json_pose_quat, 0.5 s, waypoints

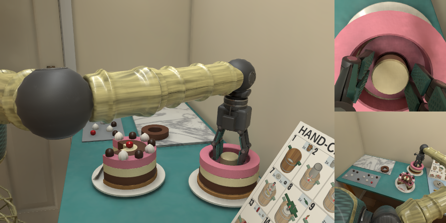R 691 -656 93, 0 1 -100, 43 -90 -1, 59. Camera 105 -1199 481, 53 79 -32, 83 -55 2
{"arm": {"position": [0.691, -0.656, 0.093], "rotation": [0.006, -0.975, -0.220, 0.000], "gripper": 0.059}}

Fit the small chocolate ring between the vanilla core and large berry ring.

{"arm": {"position": [0.690, -0.655, 0.112]}}
